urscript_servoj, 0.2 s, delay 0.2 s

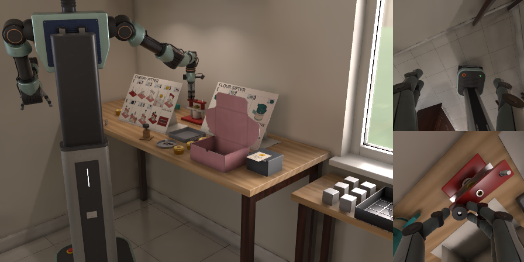R joints 18 55 52 52 -85 164, 416 -675 148, 0 1 -100, -97 23 0, 30, tips 0 -24 145, 12 23 146, -12 23 146. L joints 13 -5 101 -5 -114 89, 472 211 159, 0 0 -100, 0 -100 0, 126, tips 0 75 145, 12 -74 147, -12 -74 147. Torso joints 901. Base. Camera -2021 75 796, 90 -29 -32, -31 -95 -1
servoj([0.3105, 0.9529, 0.9152, 0.8995, -1.4797, 2.8557]) # right
rq_move(195) # right
set_thumb([0.000, -0.024, 0.145]) # right
set_index([0.012, 0.023, 0.146]) # right
set_middle([-0.012, 0.023, 0.146]) # right
servoj([0.2194, -0.0873, 1.7646, -0.0930, -1.9832, 1.5527]) # left
rq_move(0) # left
set_thumb([0.000, 0.075, 0.145]) # left
set_index([0.012, -0.074, 0.147]) # left
set_middle([-0.012, -0.074, 0.147]) # left
set_torso([0.901])
set_base([0.000, 0.000, 0.0000])

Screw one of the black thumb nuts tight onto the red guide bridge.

servoj([0.3021, 0.9572, 0.9327, 0.9047, -1.4861, 2.3448]) # right
rq_move(194) # right
set_index([0.012, 0.022, 0.146]) # right
set_base([0.000, 0.000, 0.0001])
